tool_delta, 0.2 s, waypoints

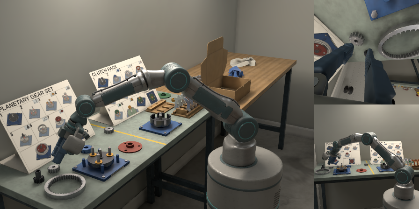R -414 769 1380, -49 85 -19, 35 -1 -94, 35. Base. Camera 838, -1 36 93, 100 2 0

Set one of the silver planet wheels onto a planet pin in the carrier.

R489486519501498499500 B500500500
